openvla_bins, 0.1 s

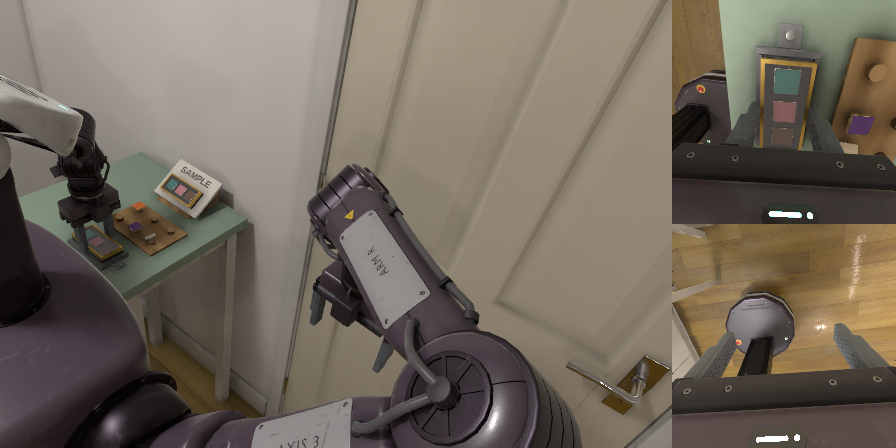R 17 173 711, -17 77 61, 78 48 -40, 110. L -541 33 1068, -17 77 61, 57 -43 70, 51. Base. Camera 1663, 17 -77 -61

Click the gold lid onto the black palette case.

128 128 128 128 128 128 255 128 129 129 128 128 128 84 128 128 128
